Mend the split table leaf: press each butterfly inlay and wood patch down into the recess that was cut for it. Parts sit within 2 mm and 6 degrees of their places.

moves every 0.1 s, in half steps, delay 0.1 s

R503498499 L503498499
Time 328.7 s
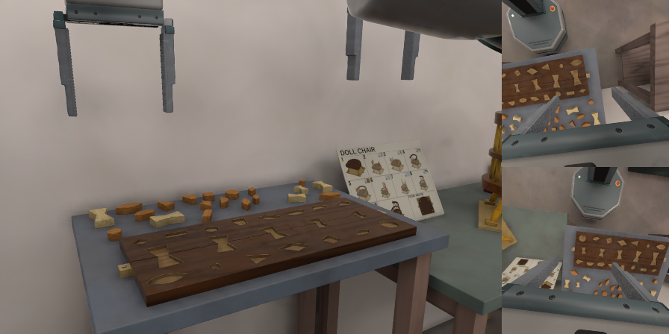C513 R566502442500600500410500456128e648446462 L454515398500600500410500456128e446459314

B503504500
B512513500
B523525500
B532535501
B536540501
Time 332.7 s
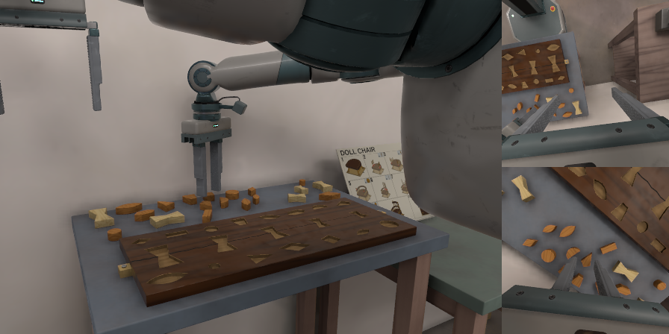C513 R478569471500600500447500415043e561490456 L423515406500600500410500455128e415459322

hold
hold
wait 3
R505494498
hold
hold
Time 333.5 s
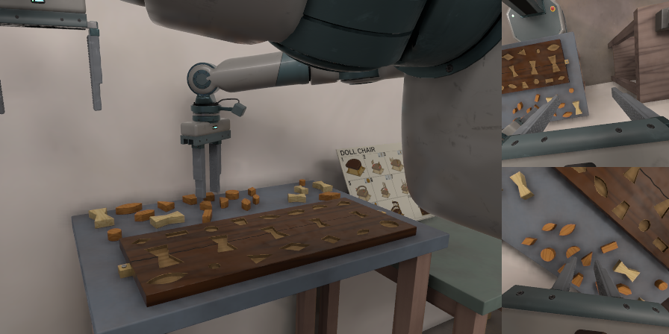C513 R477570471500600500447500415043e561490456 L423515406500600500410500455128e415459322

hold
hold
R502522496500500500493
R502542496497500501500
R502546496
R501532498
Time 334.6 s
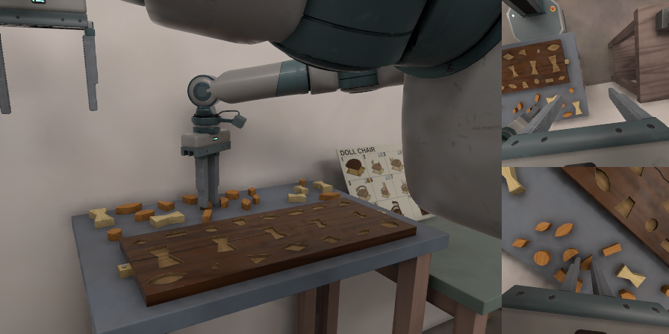C513 R477576471500600499447499415026e561495455 L423515407500600500410500455098e415459323

R504494500 L578550587500502500460
R505476498500502500500 L589556597500502500460e519500610
R513456498500506500500 L594558600502502501481e525500615
R538442497500524500500 L596558601502502501500
R573444496500544500500e569460553 L596558601
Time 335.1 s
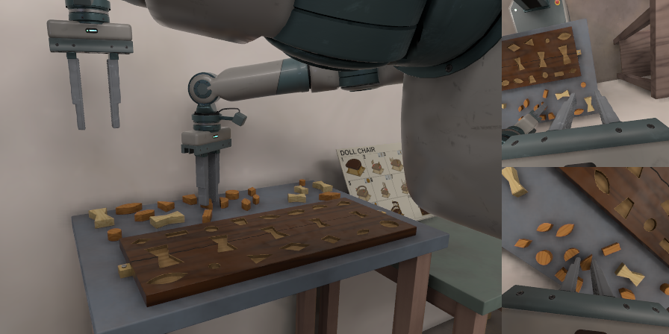C513 R478573471500600500445500416026e563492457 L439526425500600499410500457039e419459346

R611456496498562499500e606464570 L593558602500502500500
R636470495498574499500e631472574 L594558604
R650484494498580499500e642482569 L593558602503504499500
R658492493498582499500e649488561 L593558602
R659496492498582499500e645488550 L593556602
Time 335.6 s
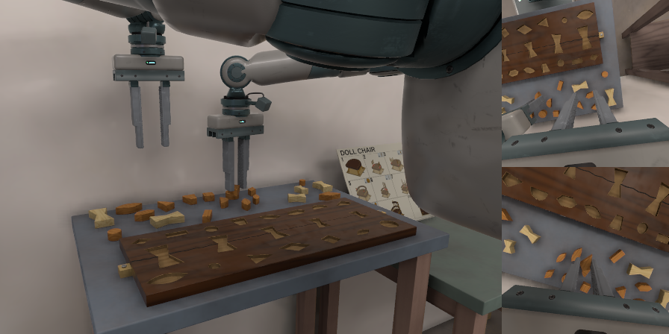C513 R500566471499600501415500448026e588485471 L457538446500600499409500458039e428462369

R659498492498582499500 L593560602502502501500
R658498493496582498500 L595558603
R659500494496582498500 L593560602502502501500e588540615
R660500492498584499500 L593558602502502501500e593542606
R656500492498582499500 L593558602e603542605
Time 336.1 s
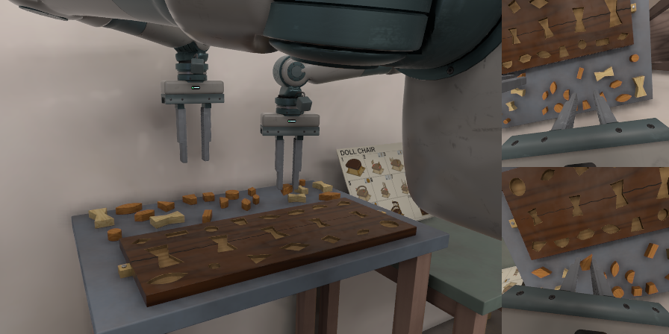C513 R528565470499600500400499495026e612484477 L473549465500600499409500459039e440468388

R640502493498576499500 L593558602502504501500
R616502494498568499500 L591560601
R580502495498548499500 L590560603
R548500496499530497500 L588558599503502499500
R522500496 L580550588503502499500
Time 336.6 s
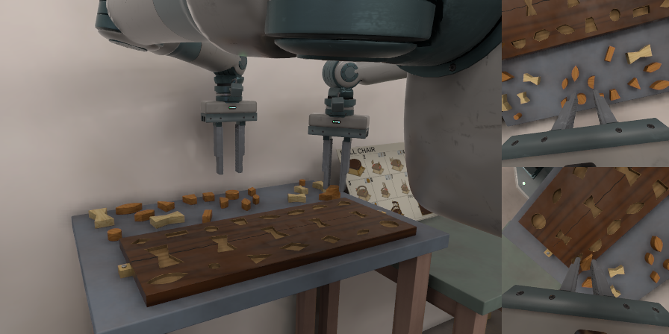C513 R555566469499600500411499546026e639484478 L493562488500600499408499461039e467480411

L565542573
L544528549
L526516528
L510504512
hold
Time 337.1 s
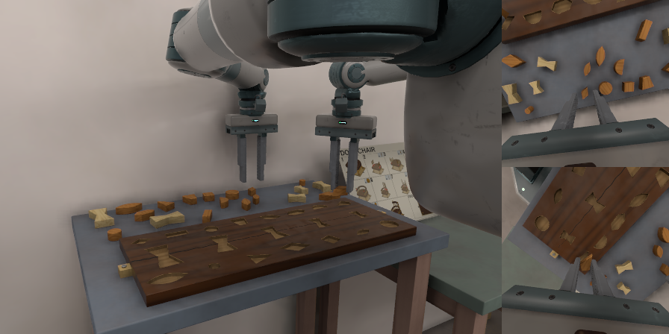C513 R557566469500600500413500549026e640484478 L504569500500600499408500462039e482487418

hold
hold
L499498497
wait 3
R497498496 L498496495
R496498495 L499496493
hold
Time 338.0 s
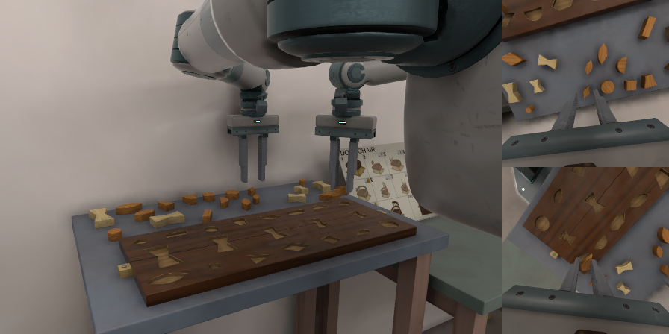C513 R557566469500600500413500549026e640484478 L504569501500600500408500462039e483487419

L498496495
hold
hold
R508506498 L499524497500502500492e518514505
R516514495500498500500 L499548497
R518522496 L499552497
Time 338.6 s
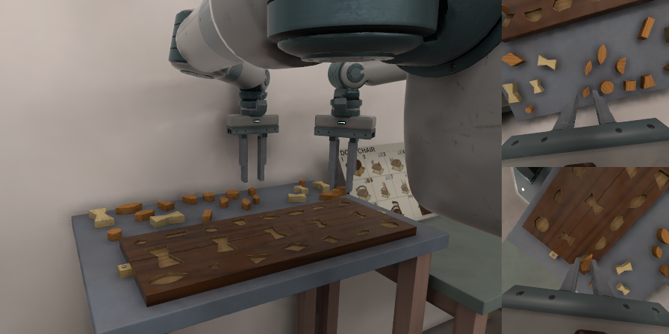C513 R557567469500600500413500549026e640485478 L504571500500600500407500462031e484488419

R514526496 L499536497
R506524497
R504522497 L500504496500500500477
R502522496
R504524497
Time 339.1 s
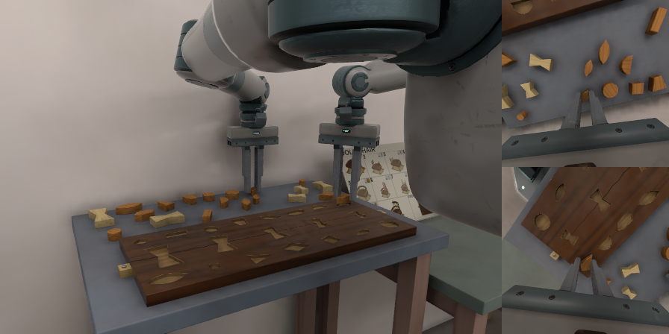C513 R559572469500600500412500548026e642488477 L504577500500600500407500463018e485491419

R505530498
R505530498500500500500e498516499 L499494497
R505528498e500510500 L499474497
L498454499
R503516499 L498442499
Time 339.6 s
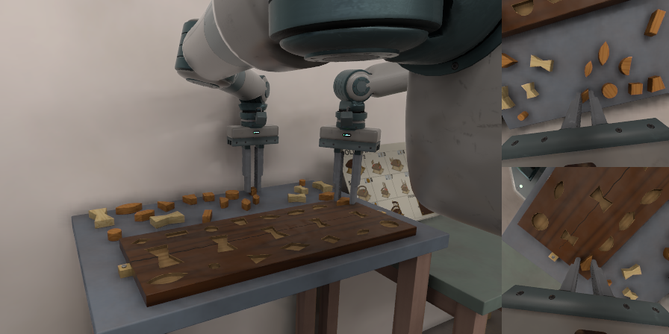C513 R559573468499600500412499548026e642488477 L504576500500600500407500463018e485491419

R501504498 L498444499500498500500
R501502498 L499460497
hold
L499488497
hold
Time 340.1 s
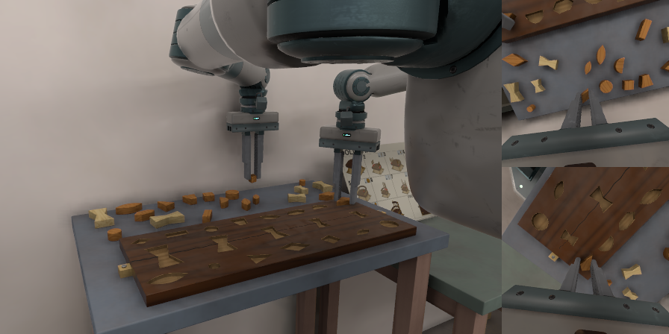C513 R559573468499600500412499548026e642488477 L504567500500600500407500462018e483486419

hold
hold
R501500498500500500510 L486498472500508500500
R501498498500500500508 L468498445500516500500e424486469
L448498411501524498500e381478448
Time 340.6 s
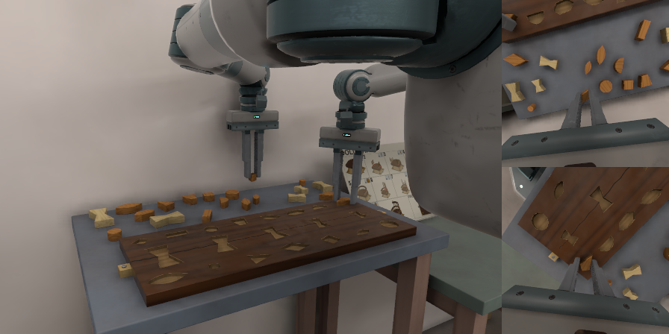C513 R559573469499600500412500548036e642488477 L504567500500600500407500463018e482485418

R497490496 L434498390501530498500e367476431
R497474496 L428498376499532497500e364478419
R492460498501498498500 L427498373498534499500e375484415
R467456503500490500500 L426498370498534499500e384482411
R435466506500480500507 L425498372498534499500
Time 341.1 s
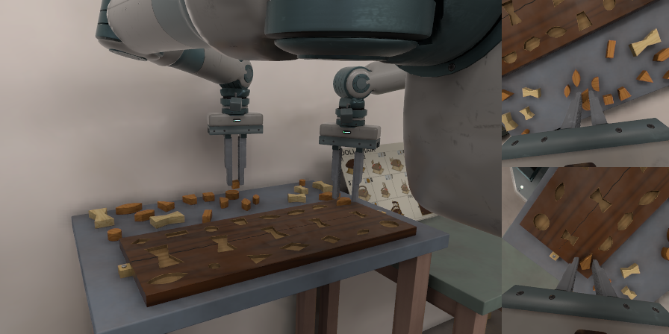C513 R559571469499600500412500548034e642486477 L492567480500600501402500481018e456479404

R401478511500472500500 L424500371498534499500
R377486514500466500500 L424500371498534499500
R365492514500464500500e364500500 L424498371498534499500
R361496514500464500500e359504493 L425498372497534501500
R361498514502464501500e358506486 L427498373497534501500
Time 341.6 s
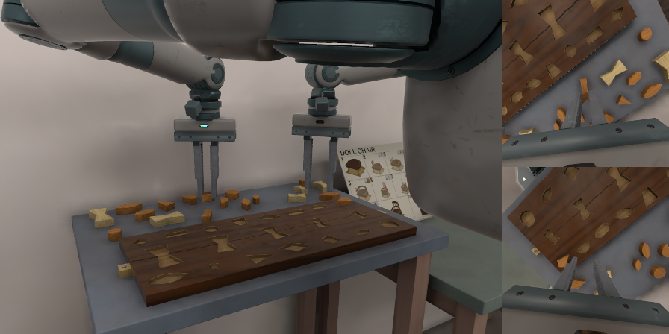C513 R538566471500600499404500529041e619484478 L476567453500600501400500507018e432476379

R361498514502464501500e362510479 L428500371497534501500
R360500516502462501500e364510471 L427500373498532499500
R360498516501462503500e359512463 L428498376498532499500
R357500517501462503500e357516453 L437498389498530499500
R363504515503464504500e361516446 L448498407499528502500
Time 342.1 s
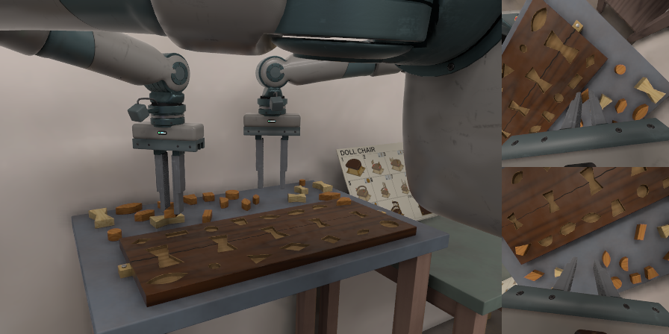C513 R510566474501600499400501504041e591486472 L461567428501600500404500529018e419475354

R379514515504466502500 L467498435499520502500
R400518513504470502500 L482498461
R432518509502478501500 L494498481
R460512506 L499498493
R484506505
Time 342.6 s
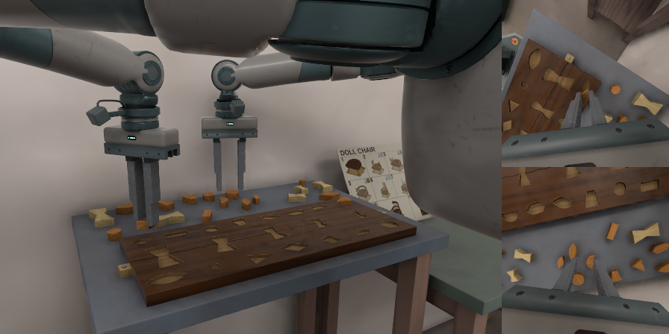C513 R488569477501600499401500483041e571489462 L455567417500600500408500539018e416476345

hold
hold
hold
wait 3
R504498500 L504498500
R506498501
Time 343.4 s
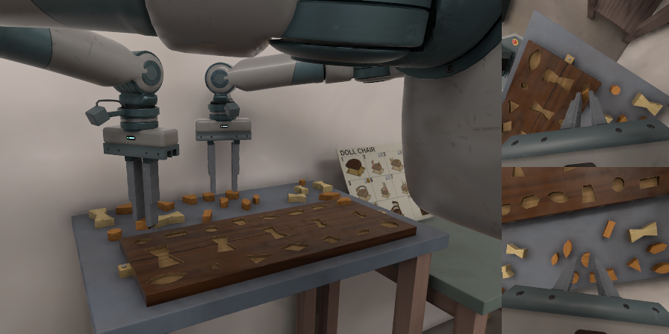C513 R486570477500600500402500482041e570490462 L455567417500600500408500539018e416476345

hold
L504498502
hold
hold
hold
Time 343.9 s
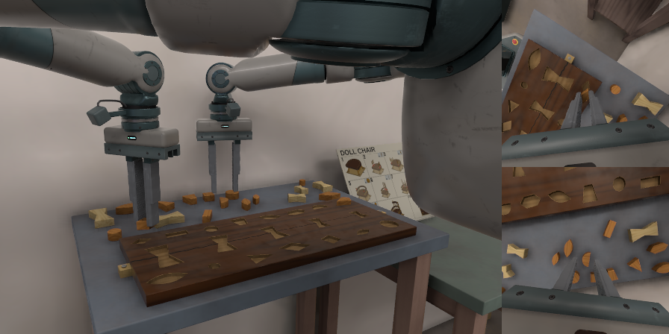C513 R487570477500600500402500482041e570490462 L455567417500600500408500539018e416476345

R504522497500500500492 L497506489
R504544497 L492514482500502500500
R504548497 L490522481
R501534498 L491524486
L498524492
R503504499502500501476 L500522496
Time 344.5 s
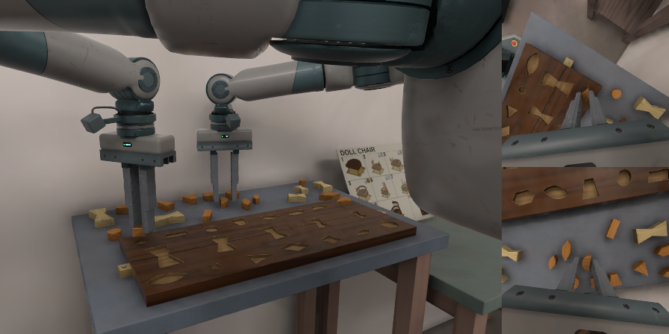C513 R487576477500600499402500482033e570494461 L453570415500600500408500540018e415478343

L502522496
L500524496
L501528494
R501494498 L499536493
R500476500 L499538493
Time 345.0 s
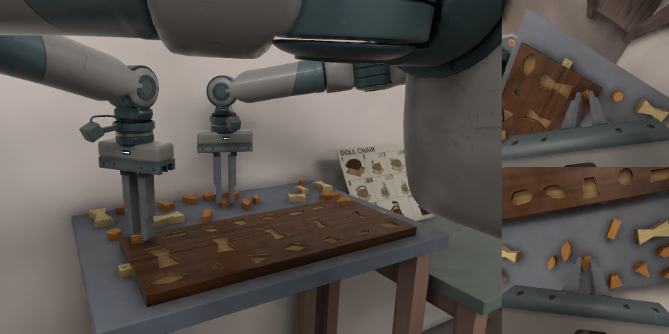C513 R487576477500600500402500482019e570494461 L453573415500600501408500540018e415479342

R500456500 L501536494
R499444502 L501524494e503506511
R499446502 L502514496e503502511
R499460502e501472503 L504510497e500498509
hold
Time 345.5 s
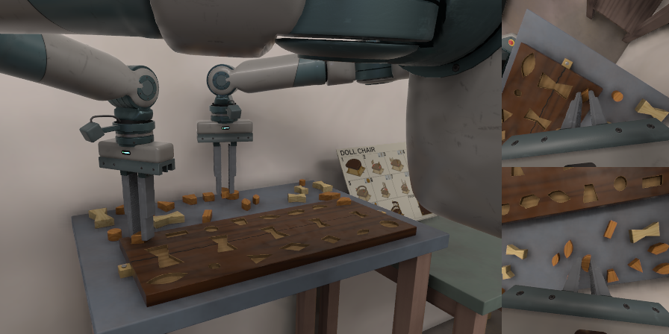C513 R487569477500600500402500482019e570491462 L453573415500600501408500540017e415479343

hold
hold
hold
R503498499
R519498503500496500500 L504504497
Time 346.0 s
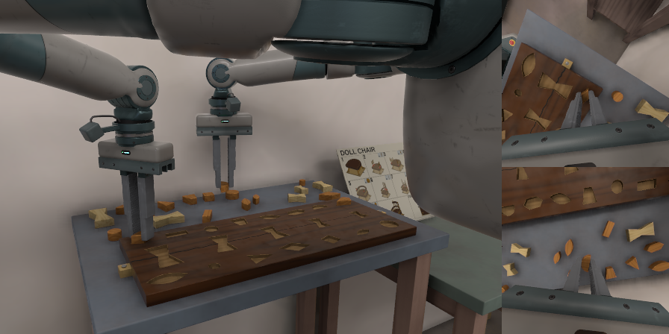C513 R487567477500600500402500482019e570488462 L453573415500600500408500540017e415478343

R547496509500492500500 L504492497
R584494520499486502500 L503478499
R616490528497480501500 L504464500
R640488531497478501500e627488556 L509456516
R648488533498476499500 L518466539
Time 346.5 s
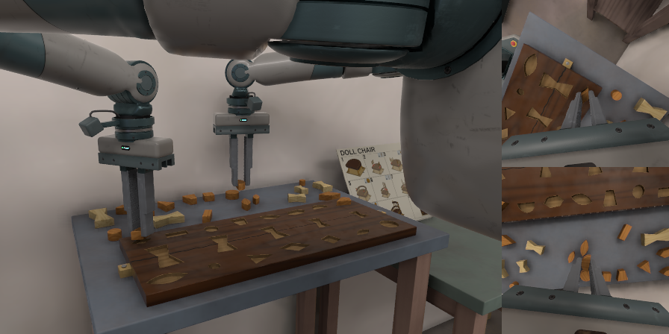C513 R500566481499600500403499474019e582487468 L453570415500600500408500540017e415478343

R650490532498476499500 L527478569
R651492535498476499500 L536488594
R642494535498476499500e630490524 L543494611
R624492530500478500500e614490515 L546496617
R595494521501484498500 L545498619
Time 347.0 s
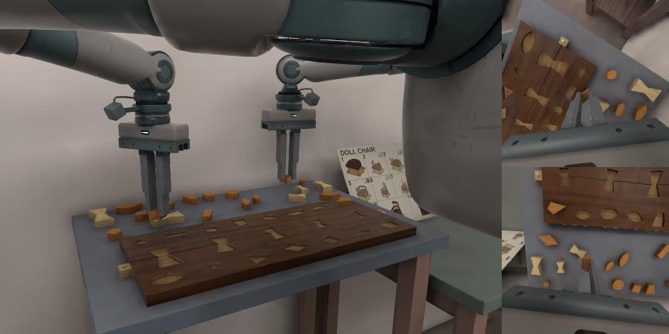C513 R531564489499600500410499457019e615484478 L460566433500600499408501540017e421476361

R562494511501490498500 L545496619e559504611
R534496504 L545498619e567506613
L545502619e571506608
L543506611
L539508598
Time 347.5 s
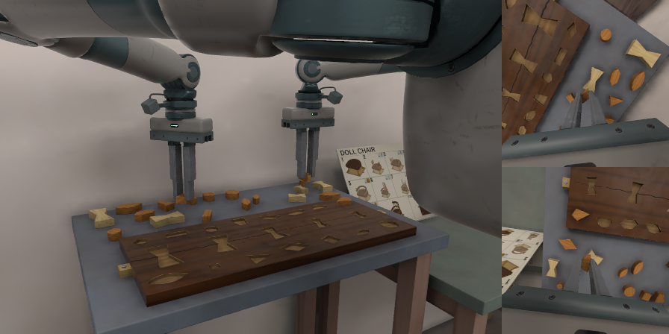C513 R539564491500600500412500453019e622483478 L468567457500600499408501540017e434477382

L529508574
L519506546
L510516524
L504536509
L503550504
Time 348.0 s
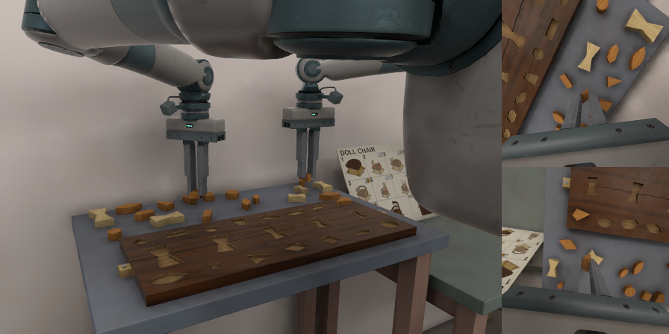C513 R539564491500600500412500453019e622483478 L472570467500600500408500540017e441480391

L500548500
L500536500
L501518498
L502508496500500500522
L500500496
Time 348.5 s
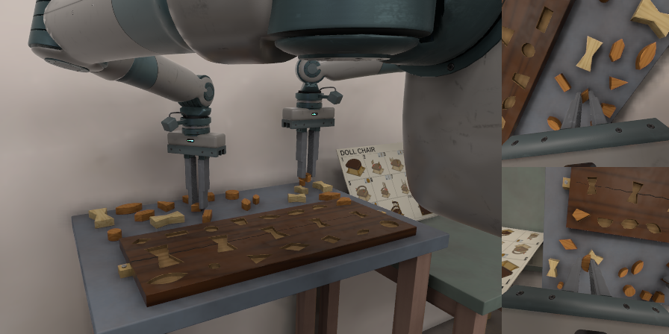C513 R539564491500600500411500453019e622483478 L472577467500600500408500540032e442484391

hold
L501496498
L501484498
L501462498
Re496506500 L501452498e500474500
L501458498
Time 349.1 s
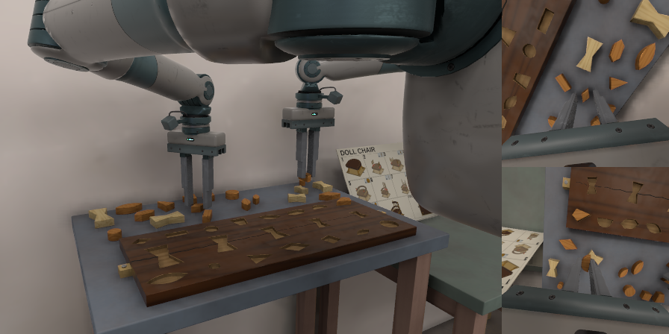C513 R539564491500600500412500453019e622483478 L472574467500600500408500540039e441482391

L501474498
hold
hold
hold
R501498498
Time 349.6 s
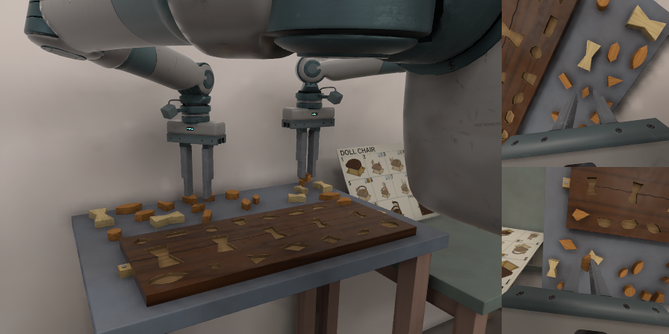C513 R539564491500600500412500453019e622483478 L472570467500600500408500540039e441480391

hold
L499498497
R499498497
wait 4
R502500488500480500500 L502496496502518501500
R502500479500458500500 L502496496502538501500
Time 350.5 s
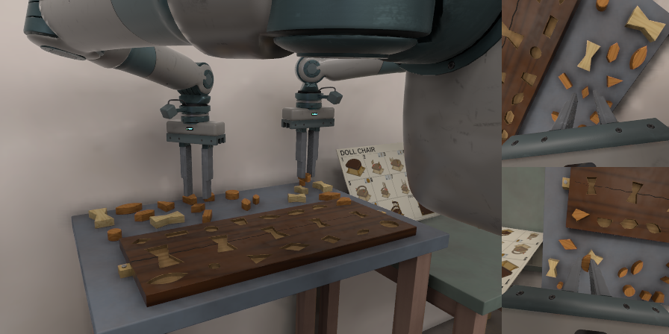C513 R538564490500600500412500453019e622483478 L472570467500600500408500540039e441480391

R504502466500436500500 L501498498500558500500
R506502458500424500500 L501498498500570500500
R509504453500418500500e504500500 L501498498500578500500e506506506
R507504452500416500500 L503498499500580500500
R508502450500414500500 L503498499500582500500
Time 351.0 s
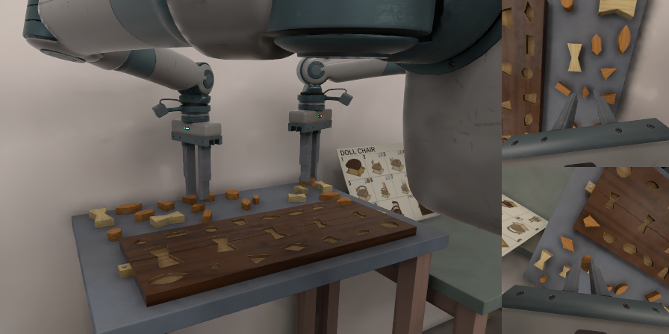C513 R539565484500600500441500419019e624484478 L472570467500600500433500574039e441481390

R508502450498414499500 L504498497500580500500
R508504450498414499500 L501498498500576500500e503506504
R508504450498414499500 L501498498501566498500
R508504450500414500500 L501498498500548500500
R507504452500416500500 L501498498500528500500
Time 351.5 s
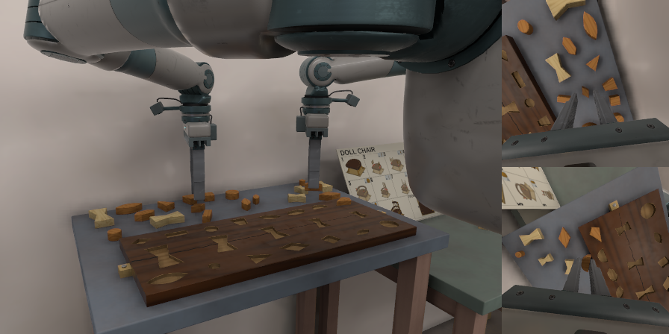C513 R541566473500600499503499400019e625484478 L472570467500600500481500598039e441482390

R506504458500420500500e497500501 Le503504506
R505502464500430500500e496500500
R505500473498450499500e496500500
R504498484498470499500e496502500
Re496500500
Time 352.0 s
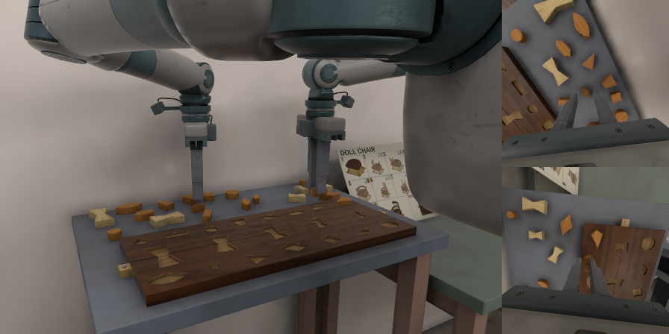C513 R542566467501600499543499410019e625484478 L472570467500600499487501599039e441481391

hold
hold
R501498498502500501500
hold
hold
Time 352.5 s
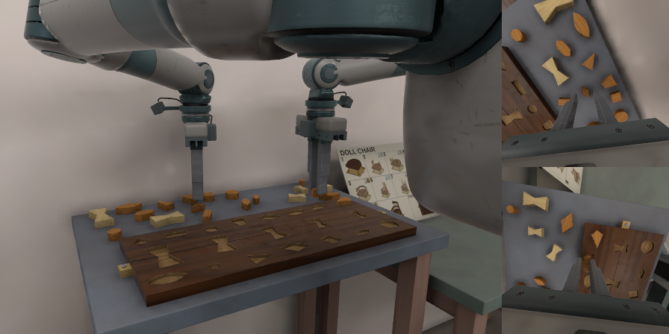C513 R542567466501600499547499412019e625484478 L472570467500600500487501599039e441481391

hold
R502508488 L499522497500500500492
R503516477 L499544497
R504524475 L499548497
R503524481 L501534498
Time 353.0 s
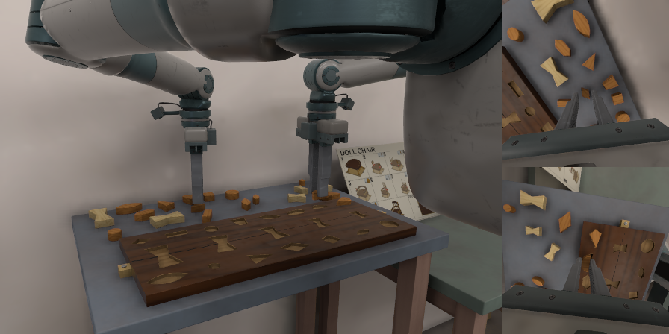C513 R542569464500600500547500412019e625485478 L472575467500600499487501599031e441484391

R501524489
R501522494 L501504498502500501477
R502524496
R504526497 L501498498
R505528498
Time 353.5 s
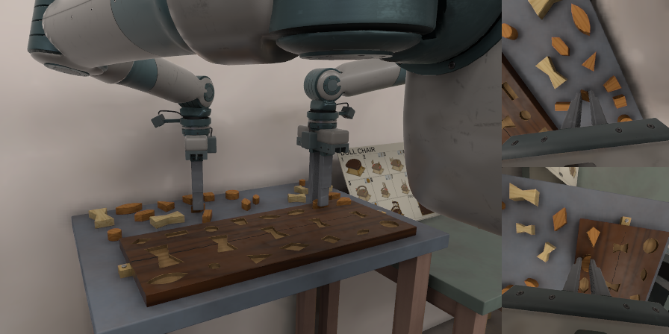C513 R543573463500600500547500412019e624488478 L472577467500600500487500599018e441486391

R505528498 L501494498
R505528498 L501476498
L500454500
R504516497e498516499 L500442500e498466499
R503504499e502498501 L500444500
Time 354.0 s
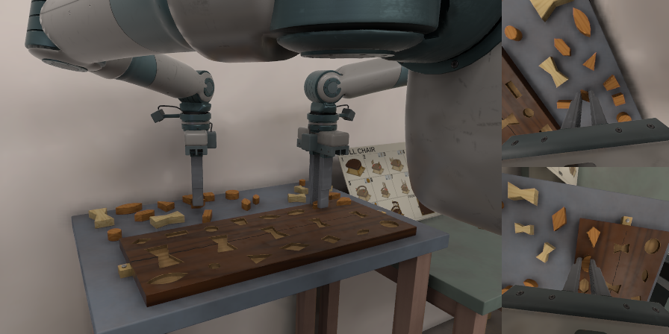C513 R543574463500600500547500412019e624489478 L472571467500600500487500599018e441483390

R501502498e502498501 L500460500
hold
hold
hold
hold
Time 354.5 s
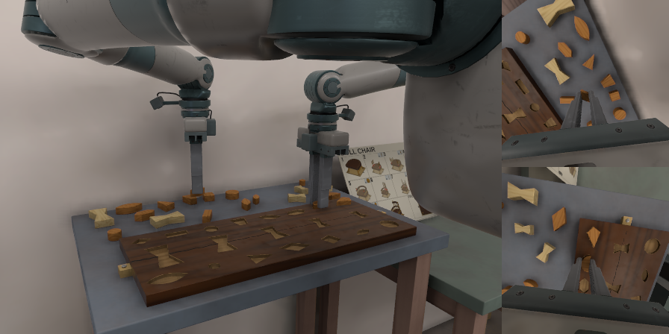C513 R543574463500600500547500412019e624488478 L472567467500600500487500599018e440480390

hold
R501500498500498500510 L491498470
R501498498500498500508 L480498440
R501496498 L467498401
R501490498 L458498375
R499474497 L452498361e424494387
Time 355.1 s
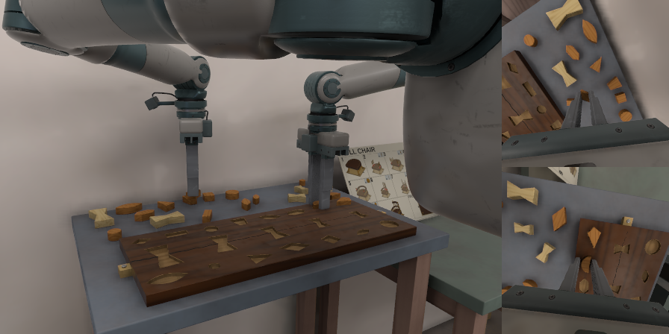C513 R543574463500600499547499412027e624488478 L469567460500600500487500599018e435479384

R496458500500496500500 L450500356e427492377
R472456506500476500500 L450500356498498499500e436492378
R448464513500456500511 L452500357e442496374
R417476519500436500500 L457498373e453500384
R398484525500426500500 L463498392e463502399
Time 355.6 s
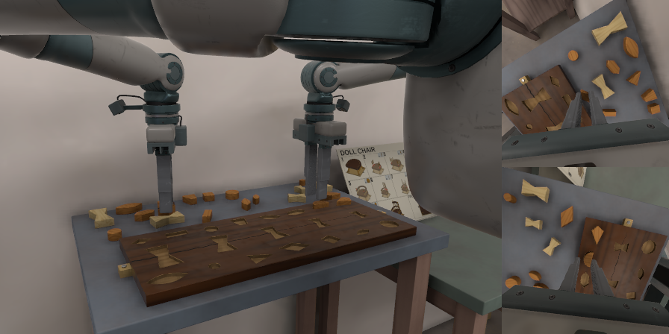C513 R538567464500600499559499419038e618484478 L459567430500600501486499599018e419477354

R386492527500420500500 L474498425e478502431
R383498528499418502500 L486500454
R382502530501418503500
R385506529501418503500
R397512527501424503500
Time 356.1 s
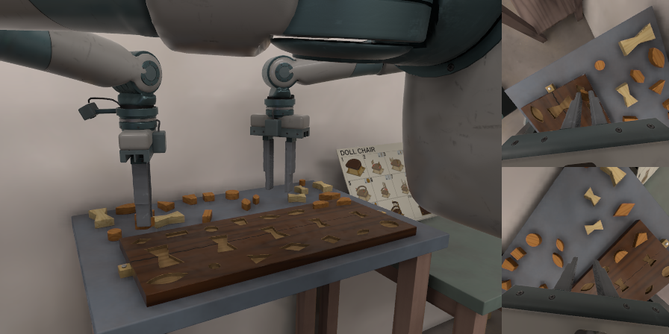C513 R517566469501600499590498457038e601485475 L454567417500600500486500599018e416477345

R414518520501432503500
R442518515504452502500
R466514509504470502500
L503496499
hold
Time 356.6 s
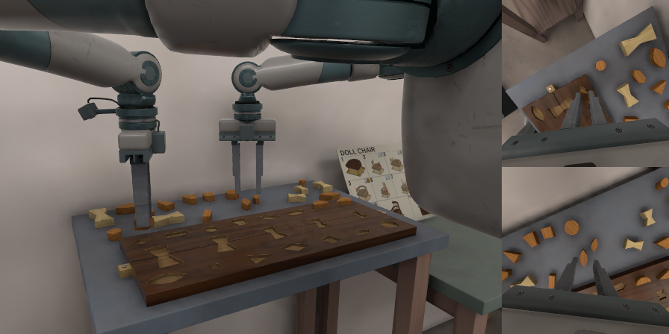C513 R501569473501600499600499498038e585488470 L454567417500600500486500599018e416477345

hold
hold
R501522498499500502492e495510497 L498506490
R503544499 L494516481
R503548499 L495524479
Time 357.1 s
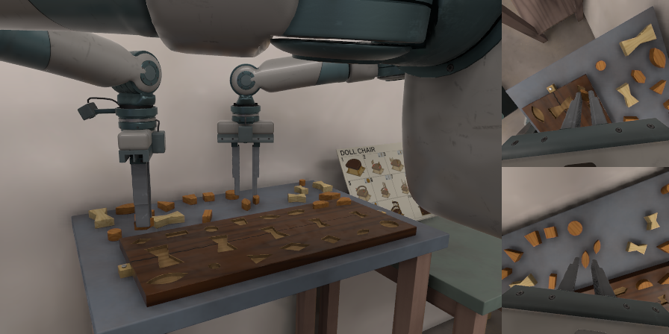C513 R500572474500600499600500500030e584490469 L454568416500600500486500599018e416478343

R503532499500500500500 L498526483
L500524491
R503504499500500500480 L501522494
L500522496
L500524496
